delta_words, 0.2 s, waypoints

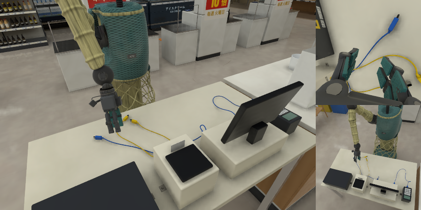R -204 556 620, 14 93 -35, -3 36 93, 59. Base. Camera 1444, -1 58 81, 100 3 0

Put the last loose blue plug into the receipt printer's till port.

R left 11 near 1 tipaway 3 cw 2 tipleft 2 B500500500
